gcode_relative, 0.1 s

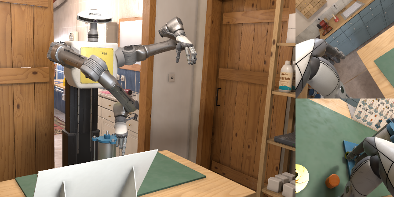R 474 -6 73, 0 0 -100, 87 -49 0, 72, tips 9 -9 133, 17 112 134, 6 47 85, -10 44 71. L 521 340 553, 0 0 -100, -100 0 0, 104, tips 9 10 133, 25 -112 135, 7 -113 135, -11 -113 131. Base. Camera 1878 -829 626, -81 56 -16, 56 83 4

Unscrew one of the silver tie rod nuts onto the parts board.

T1 G91 G1 X0.0 Y0.0 Z0.0 A0.0 B0.0 C0.0 S73.2
